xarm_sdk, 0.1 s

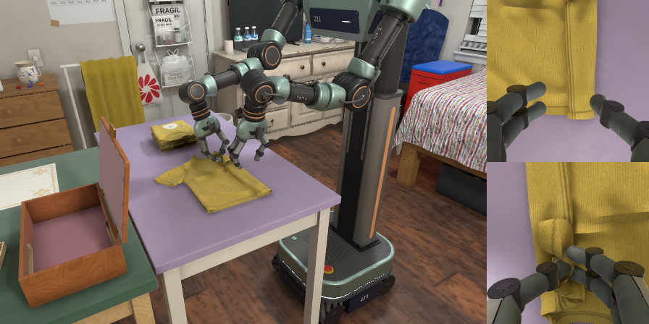R 535 -53 38, -23 24 -94, 97 0 -24, 0, tips 0 -5 141, 12 6 145, -12 7 145. L 528 132 107, 0 -26 -97, -100 0 0, 45, tips 0 32 146, 12 -31 147, -12 -31 147. Base. Camera 962 915 563, -42 -78 -46, -87 49 -3
right.set_servo_cartesian([535.5, -53.5, 38.3, -165.7, -13.4, 86.5])
right.set_gripper_position(0)
right.move_thumb(0.0, -5.1, 141.5)
right.move_index(11.5, 6.4, 144.7)
right.move_middle(-11.5, 6.8, 144.9)
left.set_servo_cartesian([527.9, 132.1, 107.4, -180.0, -14.9, -90.3])
left.set_gripper_position(306)
left.move_thumb(0.0, 31.9, 145.7)
left.move_index(11.5, -30.6, 146.9)
left.move_middle(-11.5, -30.7, 146.8)
base.move(0.0, 0.0, 0.0)

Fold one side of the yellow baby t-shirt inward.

right.set_servo_cartesian([530.2, -54.0, 36.8, -165.2, -13.6, 86.3])
right.move_thumb(0.0, 12.2, 131.3)
right.move_index(11.5, -8.9, 137.3)
right.move_middle(-11.5, -9.8, 136.6)
left.set_servo_cartesian([528.2, 132.1, 107.3, -180.0, -14.8, -90.2])
left.set_gripper_position(309)
left.move_thumb(0.0, 32.1, 145.7)
left.move_middle(-11.5, -30.9, 146.8)
